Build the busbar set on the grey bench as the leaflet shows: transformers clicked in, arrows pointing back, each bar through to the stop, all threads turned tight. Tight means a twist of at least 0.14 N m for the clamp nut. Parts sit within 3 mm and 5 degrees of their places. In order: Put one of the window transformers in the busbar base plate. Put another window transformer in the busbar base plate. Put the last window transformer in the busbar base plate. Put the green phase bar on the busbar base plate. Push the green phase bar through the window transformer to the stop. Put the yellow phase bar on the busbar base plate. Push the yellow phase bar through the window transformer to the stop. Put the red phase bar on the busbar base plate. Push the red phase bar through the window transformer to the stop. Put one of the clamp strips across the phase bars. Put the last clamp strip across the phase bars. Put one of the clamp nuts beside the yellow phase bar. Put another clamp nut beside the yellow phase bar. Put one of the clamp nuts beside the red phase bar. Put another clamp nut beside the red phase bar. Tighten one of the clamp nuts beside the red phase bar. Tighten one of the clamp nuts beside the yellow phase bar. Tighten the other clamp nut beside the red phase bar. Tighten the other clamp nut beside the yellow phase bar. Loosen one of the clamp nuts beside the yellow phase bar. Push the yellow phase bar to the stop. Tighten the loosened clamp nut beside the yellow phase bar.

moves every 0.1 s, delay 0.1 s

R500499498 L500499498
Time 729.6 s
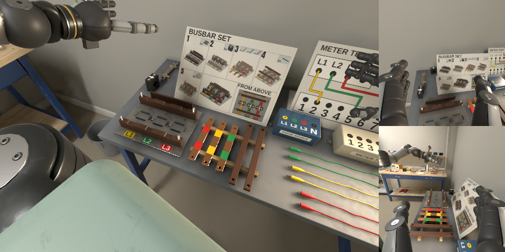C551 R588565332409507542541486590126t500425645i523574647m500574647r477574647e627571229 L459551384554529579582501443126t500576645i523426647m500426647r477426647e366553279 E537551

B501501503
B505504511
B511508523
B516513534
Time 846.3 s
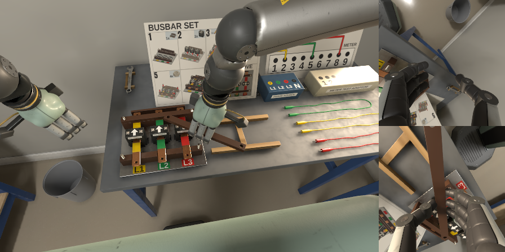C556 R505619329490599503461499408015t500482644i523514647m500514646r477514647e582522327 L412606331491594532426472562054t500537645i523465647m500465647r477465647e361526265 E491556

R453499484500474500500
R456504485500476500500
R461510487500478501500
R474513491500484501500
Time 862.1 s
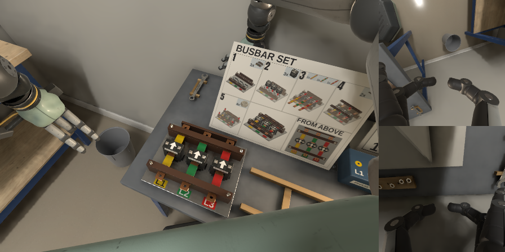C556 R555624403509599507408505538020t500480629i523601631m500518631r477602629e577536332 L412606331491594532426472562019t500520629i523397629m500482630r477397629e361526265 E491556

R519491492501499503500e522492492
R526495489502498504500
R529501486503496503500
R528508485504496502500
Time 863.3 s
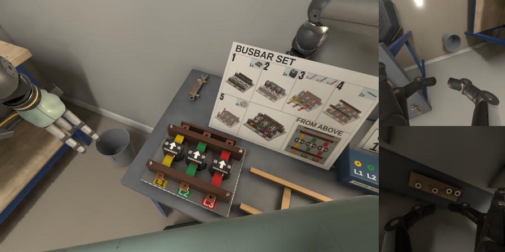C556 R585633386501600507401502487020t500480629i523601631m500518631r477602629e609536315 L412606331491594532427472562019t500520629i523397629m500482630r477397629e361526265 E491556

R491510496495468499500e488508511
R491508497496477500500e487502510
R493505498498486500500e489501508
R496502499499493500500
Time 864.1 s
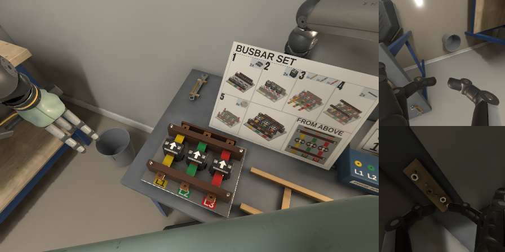C556 R581638385500600500417499444020t500480629i523601631m500518631r477602629e604537319 L412606331491594532427472562019t500520629i523397629m500482630r477397629e361526265 E491556

R496514500501498499500
R497510500501499500500
R499508499e499511502
R500508499e498513503
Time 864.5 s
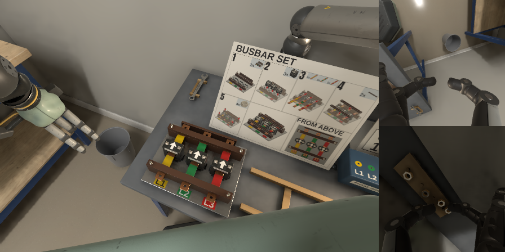C556 R580643385500600500419500442020t500480629i523601631m500518631r477602629e603540320 L412606331491594532427472562019t500520629i523397629m500482630r477397629e361526265 E491556

hold
hold
hold
R500499499
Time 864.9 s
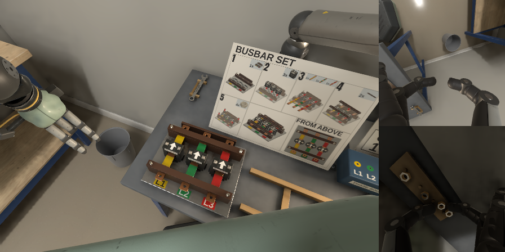C556 R580646385500600500419500442020t500480629i523601631m500518631r477602629e603544321 L412607331491594532427472562019t500520629i523397629m500482630r477397629e361526265 E491556

R500499499t500502500i500502498m500498500
Rt500505500m500495500
Rm500495500
Rt500504500m500495500
Rt500503500m500495500
Rt500503500m500495500
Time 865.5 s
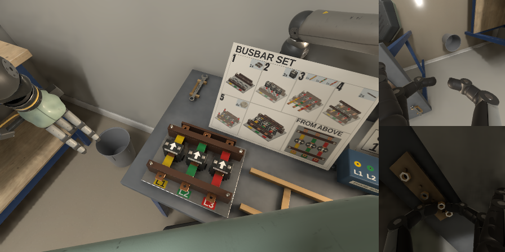C556 R580646385500600500419500442010t500484629i523600631m500512631r477602629e603544321 L412607331491594532427472562019t500520629i523397629m500482630r477397629e361526265 E491556

Rt500499499m500499499
Rt500501498i500501499m500496497r500498502
Rt500502498i500498502m500495497r500494505
Rt500503499i500496503r500494505
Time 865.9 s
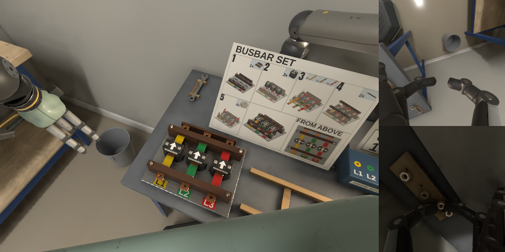C556 R580646385500600500419500442008t500485628i523599632m500510630r477601630e603544321 L412607331491594532427472562019t500520629i523397629m500482630r477397629e361526265 E491556

R500498499t500503499i500496503r500494505
R500492499i500496503r500494505
R501485498t500504499i500494504m500495498r500493505
R502482498t500504498i500493505m500494497r500494504
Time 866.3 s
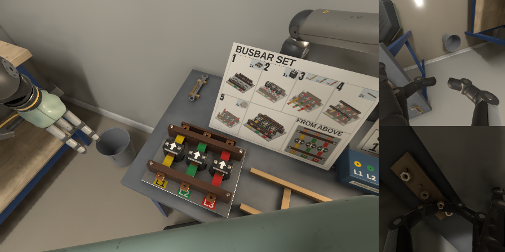C556 R580644385500600500419500442007t500485629i523594636m500510630r477594636e604542320 L412607331491594532427472562019t500520629i523397629m500482630r477397629e361526265 E491556

R503485497i500493504r500495503
R503491498t500504498i500494504r500495503
Ri500495503r500494503
R500499499i500495503r500494503
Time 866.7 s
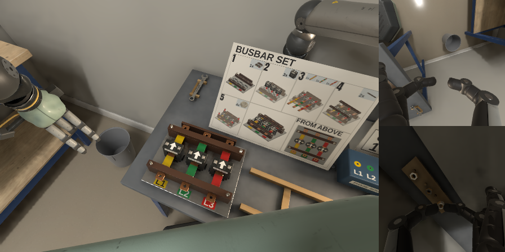C556 R581639385500600500419500442007t500485629i523587641m500510630r477588640e605541319 L412607331491594532427472562019t500520629i523397629m500482630r477397629e361526265 E491556

Rr500495503
R500498499500502500500r500495502
R501494500502514500500
R501488502504527500500
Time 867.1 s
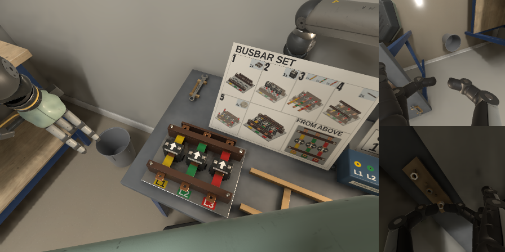C556 R581639385500600500418500443007t500485629i523583643m500510630r477581644e605541319 L412607331491594532427472562019t500520629i523397629m500482630r477397629e361526265 E491556

R499484505505539501500i500499500r500498501
R494481508506545502500e501499499
R484480514504543503500i500499500e489495507
R474479518502537503500i500497501e476490515
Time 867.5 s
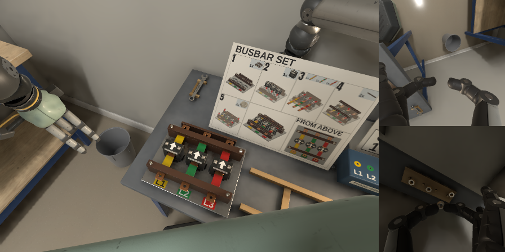C556 R580633388501600507400501492007t500485629i523581644m500510630r477578645e607540317 L412606331491594532427472562019t500520629i523397629m500482630r477397629e361526265 E491556

R467482519500526501500e465490521
R465486518498516499500e457491523
R465492516498509499500e453493523
R465496515498505498500e451496520
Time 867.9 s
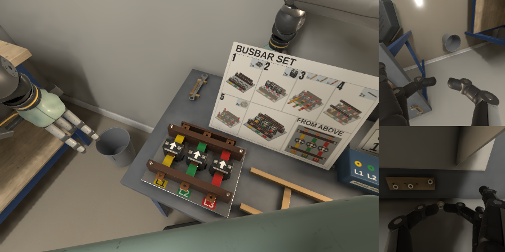C556 R568625396502600507406500533007t500485629i523579645m500510630r477577645e595536325 L412606331491594532426472562019t500520629i523397629m500482630r477397629e361526265 E491556

R466501513500503496500e452502518
R466505512501502496500e452507516
R464508512502500496500
R463509512503498495500
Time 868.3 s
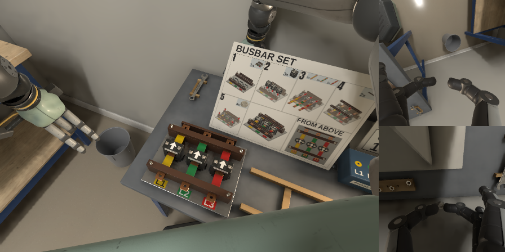C556 R551626403508599506408505539007t500485629i523579645m500510630r477577645e571536333 L412606331491594532426472562019t500520629i523397629m500482630r477397629e361526265 E491556

R460505510503495496500
R458500507503491497500
R457495497502485498500
R457491486502479498500
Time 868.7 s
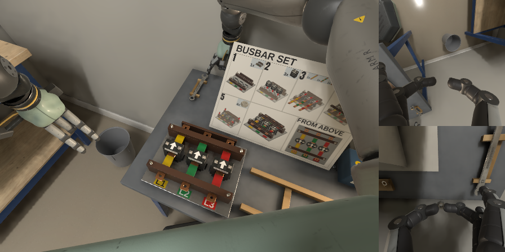C556 R535628408513599510406509532007t500485629i523579645m500510630r477577645e557539335 L412606331491594532426472562019t500520629i523397629m500482630r477397629e361526265 E491556

R461488476502475499500
R465488468501474499500e508480496
R469489463501474500500
R471491460501475501500
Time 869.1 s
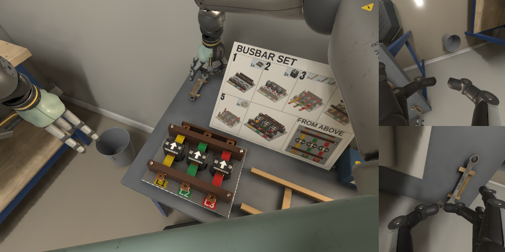C556 R518624399511598517401511498007t500485629i523579645m500510630r477577645e557532334 L412606331491594532426472562019t500520629i523397629m500482630r477397629e361526265 E491556

R472492455500476502500
R471493451500477502500
R470495447498478501500e501490497
R469498446495480500500e491491498
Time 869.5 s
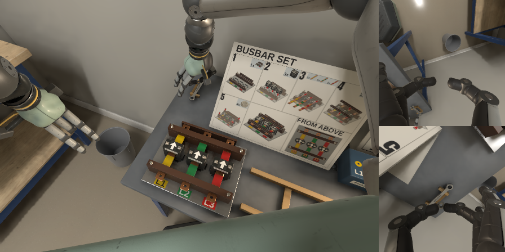C556 R502621378501598520410510458007t500485629i523579645m500510630r477577645e564524331 L412606331491594532426472562019t500520629i523397629m500482630r477397629e361526265 E491556

R469502445493483499500
R469505445492485499500
R473508448490487499500
R478511453490489498500
